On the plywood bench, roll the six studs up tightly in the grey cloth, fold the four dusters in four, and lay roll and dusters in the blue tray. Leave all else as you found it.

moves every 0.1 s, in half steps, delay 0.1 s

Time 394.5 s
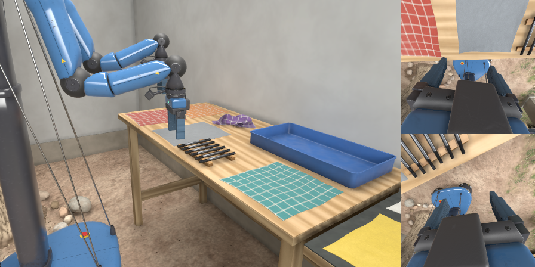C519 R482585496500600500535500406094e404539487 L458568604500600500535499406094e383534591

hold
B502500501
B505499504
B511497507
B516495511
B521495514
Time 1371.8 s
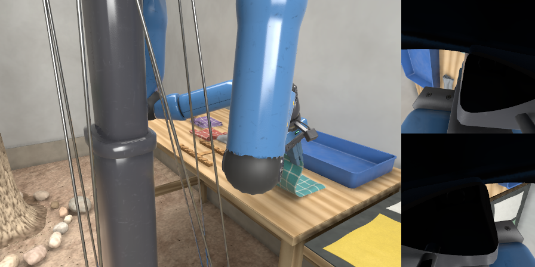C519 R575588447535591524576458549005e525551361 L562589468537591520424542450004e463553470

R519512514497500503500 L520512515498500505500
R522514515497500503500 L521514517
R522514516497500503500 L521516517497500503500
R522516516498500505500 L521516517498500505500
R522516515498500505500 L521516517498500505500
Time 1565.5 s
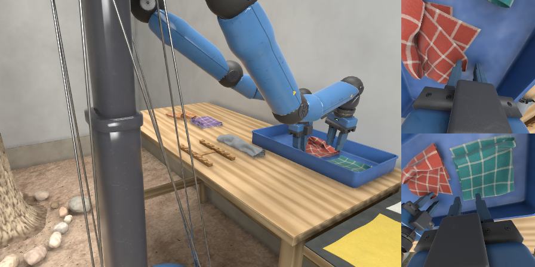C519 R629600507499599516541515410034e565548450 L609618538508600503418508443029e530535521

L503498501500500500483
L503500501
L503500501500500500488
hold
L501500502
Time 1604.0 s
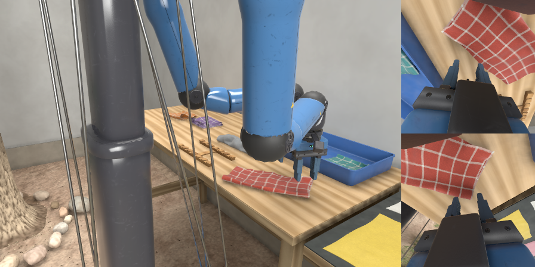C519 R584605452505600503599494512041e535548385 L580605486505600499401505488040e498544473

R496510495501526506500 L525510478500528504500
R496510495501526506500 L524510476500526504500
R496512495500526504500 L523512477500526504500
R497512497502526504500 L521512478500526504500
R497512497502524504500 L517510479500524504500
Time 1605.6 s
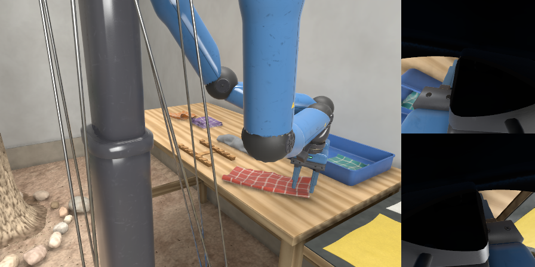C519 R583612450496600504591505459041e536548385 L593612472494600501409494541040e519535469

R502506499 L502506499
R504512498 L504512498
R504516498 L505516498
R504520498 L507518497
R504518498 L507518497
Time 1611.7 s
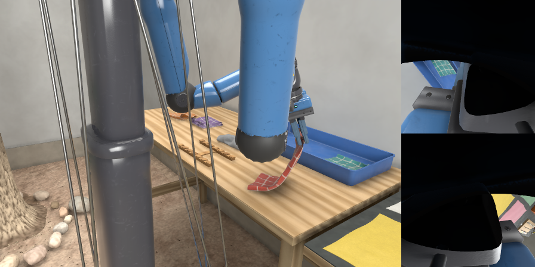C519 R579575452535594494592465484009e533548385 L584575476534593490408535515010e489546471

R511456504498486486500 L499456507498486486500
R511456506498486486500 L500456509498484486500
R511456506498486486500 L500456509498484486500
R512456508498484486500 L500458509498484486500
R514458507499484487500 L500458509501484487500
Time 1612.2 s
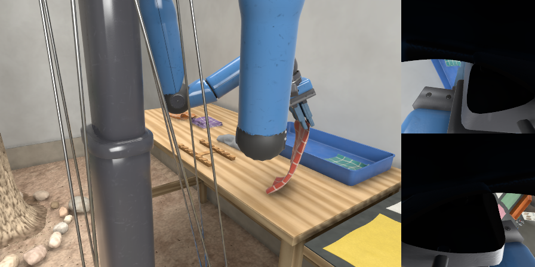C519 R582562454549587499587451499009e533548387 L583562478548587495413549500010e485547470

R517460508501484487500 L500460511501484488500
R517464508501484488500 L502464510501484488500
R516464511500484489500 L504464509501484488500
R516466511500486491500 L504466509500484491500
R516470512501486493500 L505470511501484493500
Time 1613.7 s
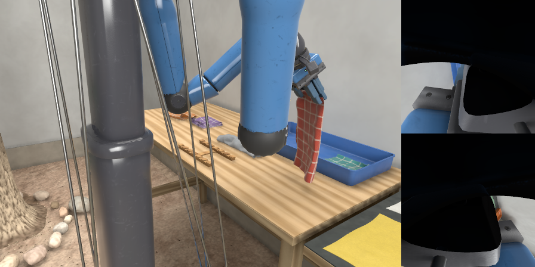C519 R590545459560579514576438520009e535547391 L585545483561579511424562479010e486547470

R503498501500498500500 L501496502500498500500
R515486509501492497500 L508486509501492497500
R527476517502486495500 L516476517500486496500
R532474523500484496500 L520474522500484496500
R538474527500484496500 L523474523502484495500
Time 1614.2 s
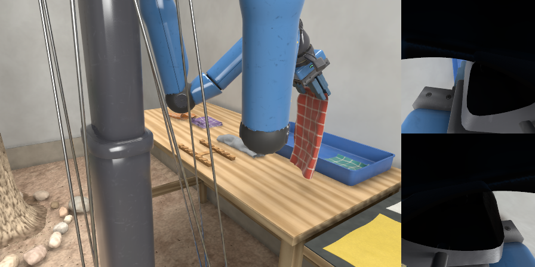C519 R594542462561577519573436525009e536547392 L588542485562577516427563474010e489547470

R541474528503484497500 L526476524503484497500
R541476528503486497500 L528478525501484497500
R541480528501488497500 L528480525501486497500
R541484528501488497500 L531484526501488497500
R539488529501490497500 L533488525501490497500
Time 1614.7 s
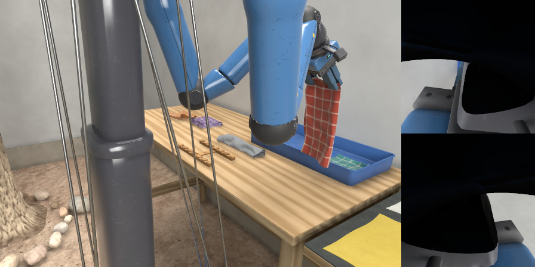C519 R605536470559575528567434534009e542545400 L595536492561575525434566465010e498544471

R539494529501492497500 L533492525502492499500
R541496528500494500500 L534496527
R543498527500494500500 L536500528500496500500
R546500530500494500500 L541500528498494501500
R547502532499496503500 L544500531499496503500
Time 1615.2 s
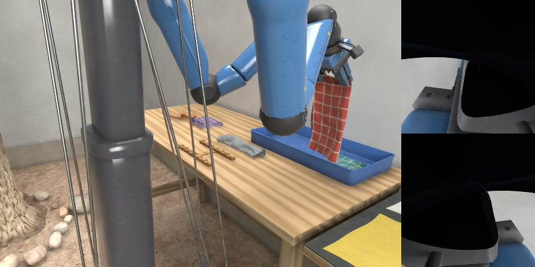C519 R617534478558575533564434538009e549542406 L605535499560575529436566461010e507541473

R549502533498498505500 L547500532500496504500
R552502534497496503500 L548502534498496505500
R555500535497496503500 L550502535497498503500
R553500536498498505500 L549502533497498503500
R552502534498498505500 L547502532498496505500
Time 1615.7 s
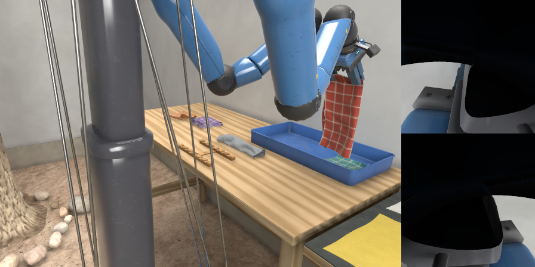C519 R631535487554578532566437542009e558535415 L619535509555578530435563457010e520534477

R549502533498496505500 L547502532498498505500
R548502529498496505500 L546502530497498503500
R545502528497498503500 L543502529497498503500
R540504526497498503500 L538502527498498505500
R537502525497498503500 L535502524497498503500
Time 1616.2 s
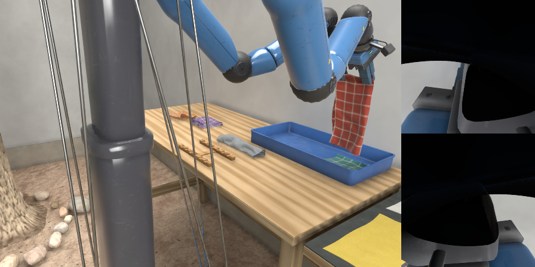C519 R644536496549581532567442545009e569526423 L632536517551581529433558454010e531525482

R533502520497500503500 L530502519497500503500
R527502517499500503500 L524502516497500503500
R521504513499498503500 L519502514
R518504512499498503500 L516504512499498503500
R518506512499500503500 L516506512499498503500
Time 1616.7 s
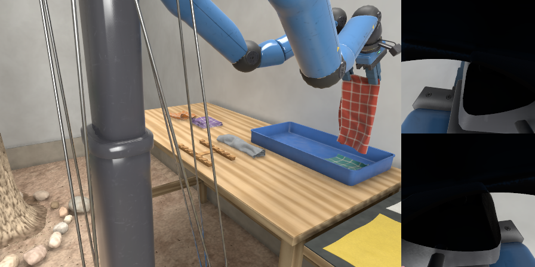C519 R652537501546583531569445547009e575519428 L639537522548583527432555452010e538517486

R517508510499500503500 L516508511499500503500
R517508510497500503500 L516508511499500503500
R517508510 L516508511499498503500
R515510509499500503500 L513508510497498503500
R512510508499498503500 L512508508
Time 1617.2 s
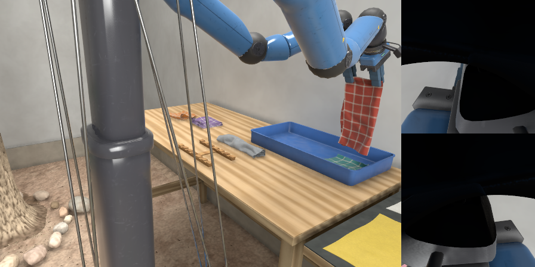C519 R657540505544585529570448548009e579513431 L644540525545585527431552450010e543511488

R511508506499498503500 L511508506499500503500
R511508506 L510508507
R509508505498500501500 L507506506
R506508504498500501500 L504506505498500501500
R504504505 L504504505
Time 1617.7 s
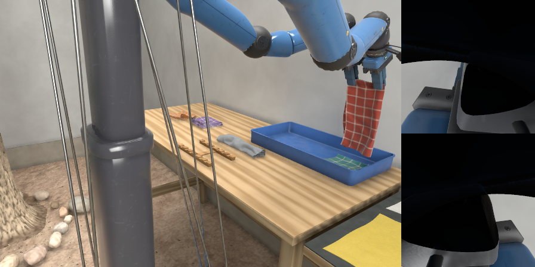C519 R660542507542586529570449550009e582509432 L647543527544586526430550450010e545506489

R503504501 L503504503
hold
hold
hold
hold
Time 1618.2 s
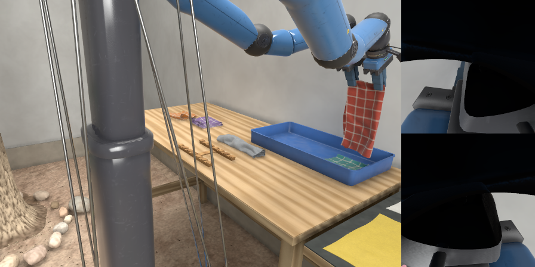C519 R661543507542586529571450550009e582508433 L647543527543587525430550449010e546505490

hold
B500504500
B500515500
R498500501498500501500 B500530500
R492498508498500501500 B500542499
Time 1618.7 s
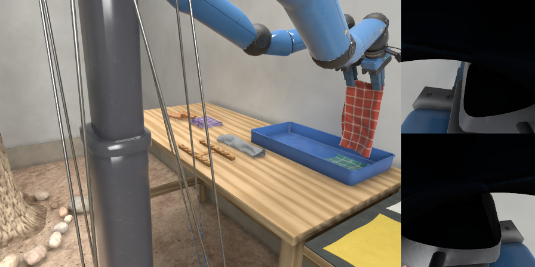C519 R659543509541586529571450550009e581508435 L646543529543587526429550450010e545505492

B500549500
R492498512 B500550501
B500545500
L502498495501500502500 B500534499
B500520499
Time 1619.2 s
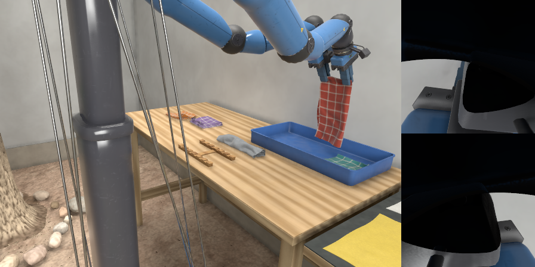C519 R643543534541587528571450550009e567507457 L630543554544587524430550449010e531505513

B501507500
B506502500
B512504500
B517507500
B519508501
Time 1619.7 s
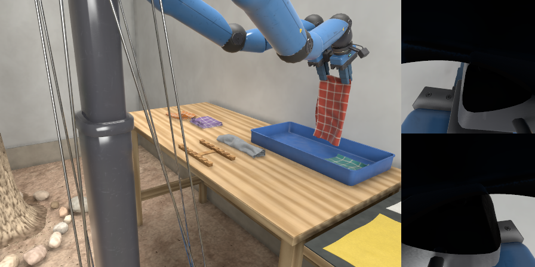C519 R645543535541587529571450549009e566507463 L632542556543587526429550450010e530504520

B518508501
B513506500
B506503499
hold
hold
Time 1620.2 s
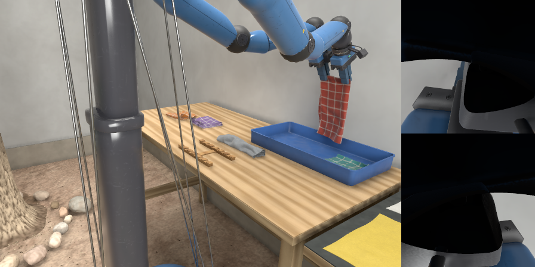C519 R650544545541587528571451550009e571507470 L637544565543587525429549449010e535504527

hold
R499500503
hold
hold
hold
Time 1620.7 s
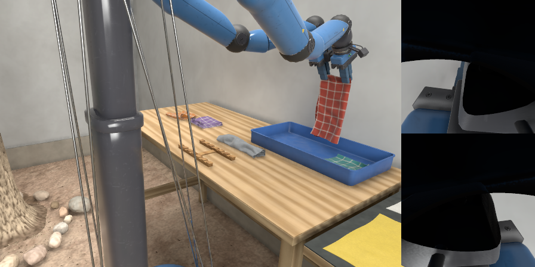C519 R649543544541587528571450550009e571507470 L636543564543587525429549449010e535504527

hold
hold
hold
hold
hold
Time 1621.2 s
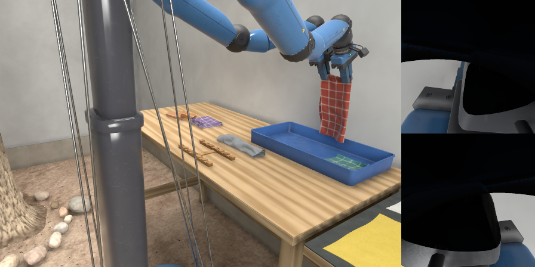C519 R649543543541587528571450550009e571507470 L636543563543587525429550450010e535504527

R501500502
Re501508502 Le501508502
Re501512502 Le503514501
Re503514503 L499496498e503514501
Re503514503 Le503514501
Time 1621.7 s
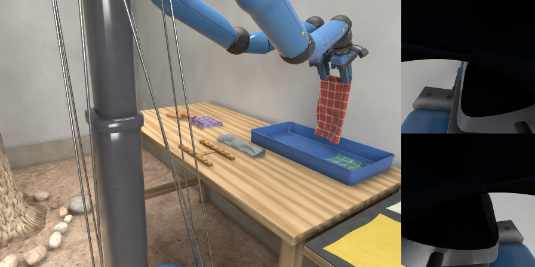C519 R649543544541587528571450550009e571509470 L636543564543587525429550450010e535506527

R500498500e503518503 Le503518501
Re503520503 Le505520502
Re504520505 Le505520502
Re504522505 Le505522502
Re505524507 Le505524502
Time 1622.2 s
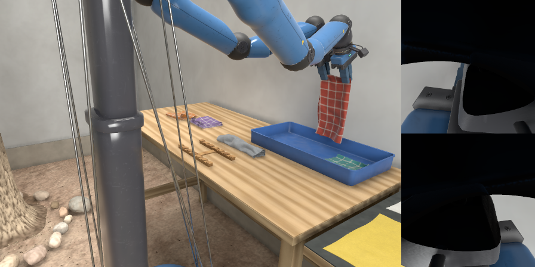C519 R649543544541587528571450550009e572514471 L636543564543587525429550450010e536511527

Re507524506 Le508524503
Re507524506 L500496500e508524503
Re507524506 Le508524503
Re508522508 Le508524503
Re508522508 Le508522503
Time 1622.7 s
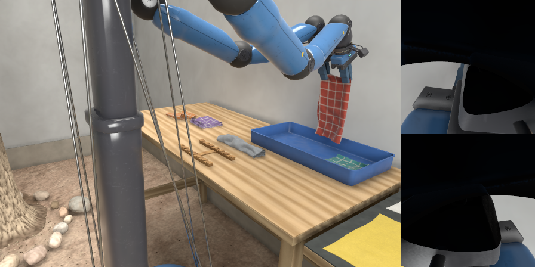C519 R649543544541587528571450550009e574520472 L636543564543587525429550450010e538518528

Re508522508 Le508522503
Re508520508 Le508522503
Re508520508 Le508520503
Re508520508 Le508520503
Re508520508 Le508520503
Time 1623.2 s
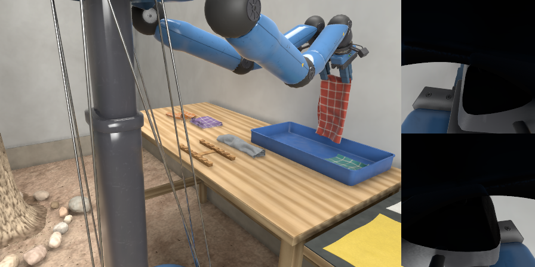C519 R649543544541587528571450550009e575527474 L636543564543587525429550450010e541524528

Re508518508 Le508520503
Re508516508 Le508516503
Re507516506 Le508516503
Re507516506 Le508516503
Re507516506 L498500501e508516503
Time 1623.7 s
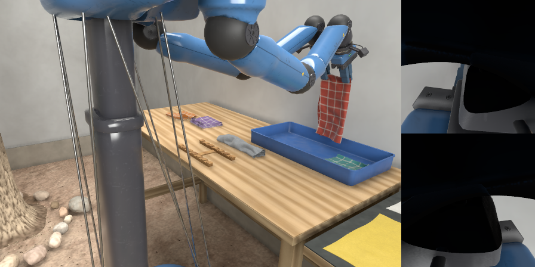C519 R649543543541587528571450550009e577532476 L636543564543587525429550450010e543529529

Re505514507 Le508514503
Re504512505 Le505512502
Re503508503 Le505508502
Re503506503 Le503506501
R499500498e503506501 Le503506501
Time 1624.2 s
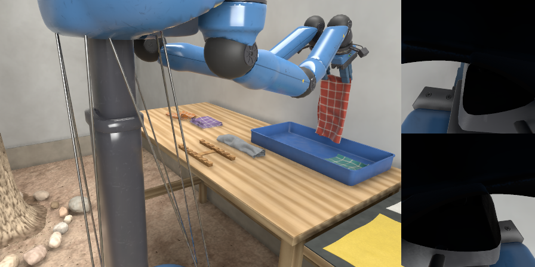C519 R649543544541587528571450550009e579535478 L636543564543587525429550450010e545533530

Re501506502 Le503506501
L500502500
R500500500 L500502500
Re500502500 Le500502500
hold
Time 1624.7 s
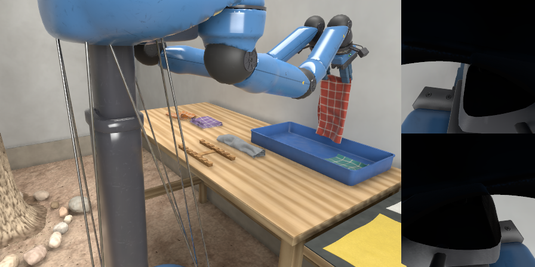C519 R649543544541587528571450550009e579536478 L636543564543587525429549450010e545534530

hold
hold
hold
hold
R501508502 L502506504
R502514505 L503514507
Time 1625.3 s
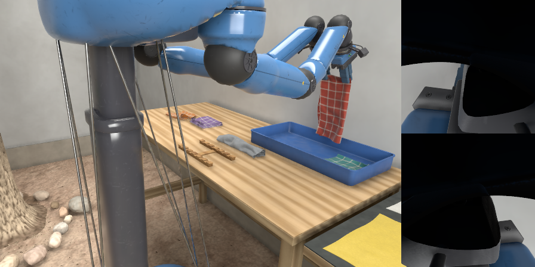C519 R649543544541587528571450550009e579536478 L636543564543587525429550450010e545534530

R504520509 L502522510
R505524511 L502524510
R504526509 L504524509
R502522504 L501522506
R498518501 L498520501
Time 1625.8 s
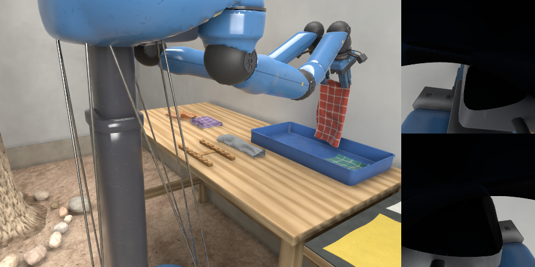C519 R650549546541587528571450550009e579537479 L637549566543587525429549450010e545536531

R495516498 L495516498
R490514493 L491514495
R488512492 L488512492
R487514490 L487512490
R487512490 L484514489
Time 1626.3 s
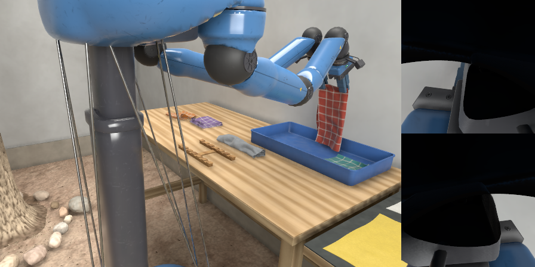C519 R649554545541587528571450550009e577542478 L636554566543587525429550450010e543541530

R482514488 L482514488
R478514485 L478514485
R475516483 L473514483
R472514482 L471514484
R473512483 L474512485
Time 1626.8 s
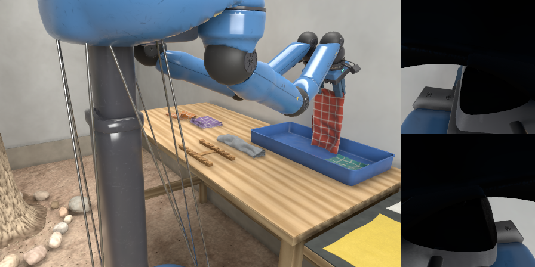C519 R643558542541587528571450550009e574551476 L630558562543587525429550450010e540550528

R478510485 L479510487
R490506491 L488506492
hold
hold
hold
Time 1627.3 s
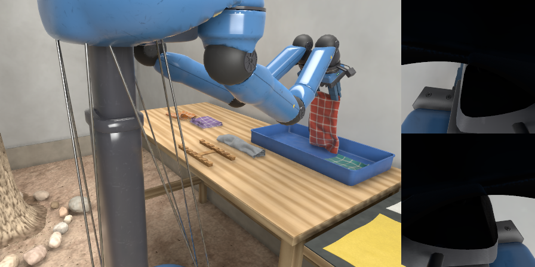C519 R639560539541587528571450550009e572556474 L626560559543587525429550450010e538555527

hold
R498500501 L498498501
R499500503 L499498503
L499498503
hold
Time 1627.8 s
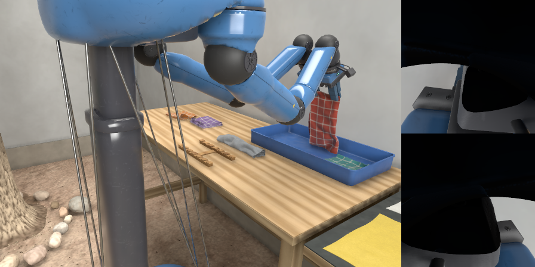C519 R639560539541587528571450550009e572556474 L626560559543587525429550450010e538555527

hold
R499498498
hold
hold
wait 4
R499490498 L497490499
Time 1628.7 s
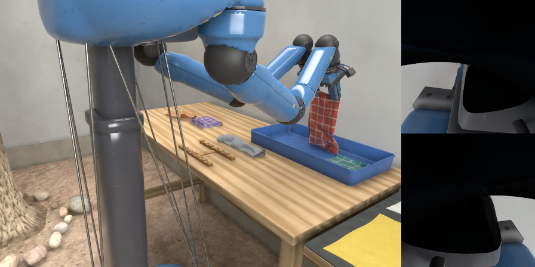C519 R639560539541587528571450550009e572556474 L626560560543587525429550450010e538555527

R497480499501500497500 L497480499501500497500
R495470498502500495500 L495470498502500495500
R494466496504500494500 L494466496504500494500
R493466494504500494500 L491466495505500496500
R492468492504500494500 L491468495504500494500
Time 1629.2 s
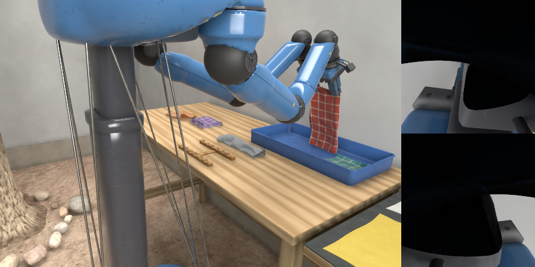C519 R638554539543585530569447549009e572555475 L625554559546585526431553451010e538555527

R490476493504500494500 L490476493504500494500
R489484494504500494500 L489484494504500494500
R485492491504500494500 L485492491504498494500
R481498486504500494500 L482498488504498494500
R475500483504502494500 L476500484504500494500
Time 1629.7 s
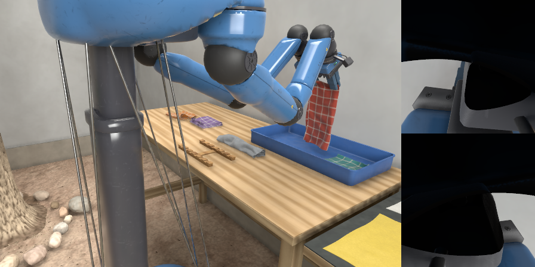C519 R635549537548581533566441547009e570558475 L622549557550581530434558452010e537557525

R469500479506502493500 L470498481506500493500
R465498476505500491500 L464498477506500493500
R464498477505500491500 L461500476505500491500
R464500477503500492500 L462500477505500491500
R464500477504500494500 L464500477504500494500
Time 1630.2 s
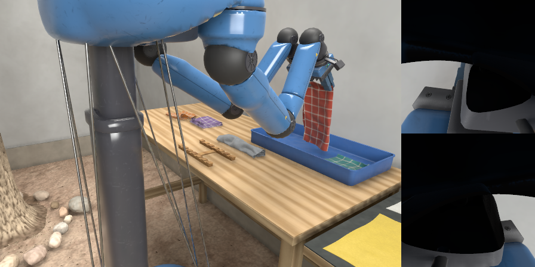C519 R627548531554575537562434544009e564567472 L613548552556576534439565455010e532567521

R469500479504500494500 L469500479505500496500
R472500482504500494500 L472500482505500496500
R481500486 L479500487503500497500
R487502490 L488500492501500497500
R494504496 L495504498
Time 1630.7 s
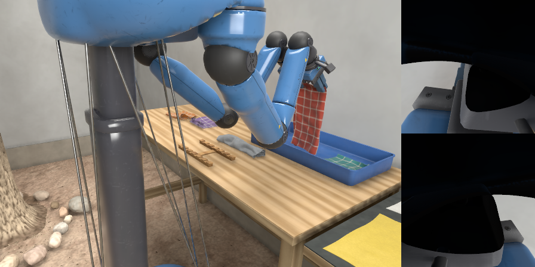C519 R618549526558571540558430541009e559574469 L605549546560571536442570458010e527574517

R500510500 L500510500499500503500
R503516501499500503500 L503516501497500503500
R505520502497500503500 L503520503497500503500
R505520502495502504500 L503520503498500505500
R505520502496502506500 L504520505498500505500
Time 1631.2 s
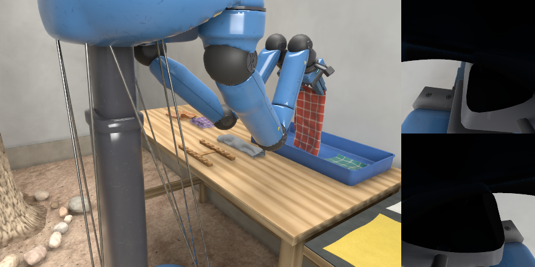C519 R618552526557572539559431542009e558576467 L605552546559572535441569457010e526575517

R509518505498500505500 L508518508495500504500
R512516508497500503500 L512516508495500504500
R516514511497500503500 L516514511498500505500
R518514512496500506500 L518514512498500505500
R521514513496500506500 L519514514496500506500
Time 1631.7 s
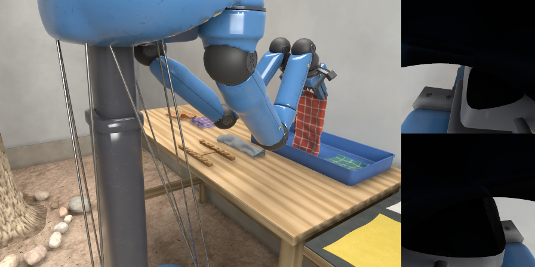C519 R621557528554576536562435544009e559575467 L608557548555576533438564455010e526574518

R521512513498500505500 L519512514496500506500
R517510510497500503500 L518508512497500503500
R512506508497500503500 L513506510499500503500
R506502504 L506502504
hold
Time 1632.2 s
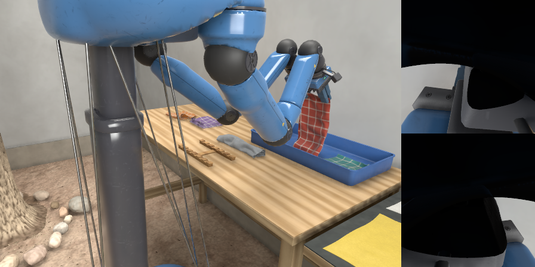C519 R626560531550580534565440546009e563572469 L613560552552580531435560453010e529571521

hold
hold
hold
hold
hold
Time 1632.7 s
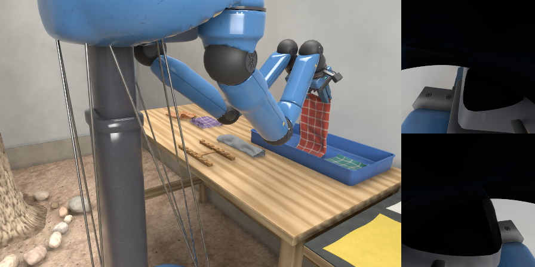C519 R626560531550580534565440546009e563571469 L613560551552580531435560454010e529571521

hold
hold
hold
hold
hold
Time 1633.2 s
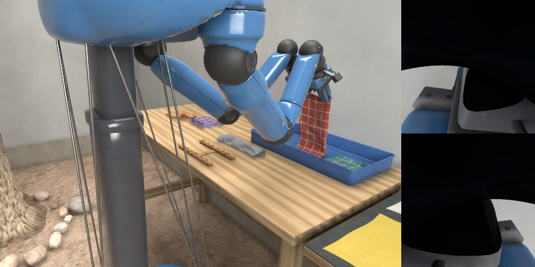C519 R626560531550580534565440546009e563571469 L613560552552580531435560454010e529571521

hold
hold
R503504503 L503504503498500501500
R509508505499500503500 L507508506
R511512506 L510512509497500503500
R514516507497500503500 L513516510498500505500
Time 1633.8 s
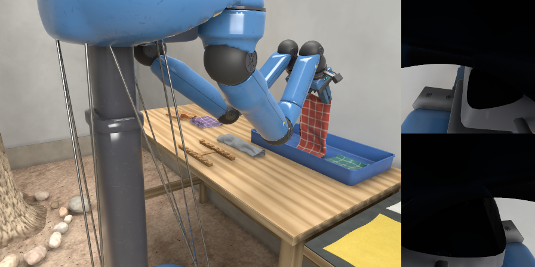C519 R627561532549580533566441546009e563571469 L614561552551580530435559453010e529571521

R516520511496500506500 L516520511498500505500
R518522512498500505500 L517522510497500503500
R520524511498500505500 L518522512495500504500
R521524513496500506500 L519524514496500506500
R522526515496500506500 L522526515496500506500
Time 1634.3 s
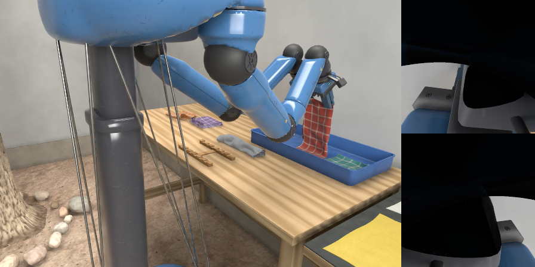C519 R632567535545584531568445548009e566569469 L619567555547584528432555451010e531568523

R523528514496500506500 L524528516496500506500
R523528514496500506500 L524528516496500506500
R523528514496500506500 L522528516496500506500
R523526514496500506500 L522526516496500506500
R523526514496500506500 L522526515496500506500
